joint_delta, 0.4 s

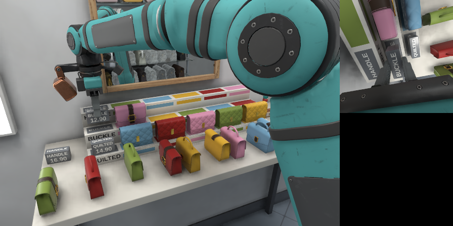R joints -21 20 78 0 82 -67, 805 284 145, 0 0 -100, -100 4 0, 27. Base. Camera 77 345 436, 84 -37 -40, -41 -91 -1

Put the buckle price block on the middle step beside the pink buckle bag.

R501501514500486495473 B500500500
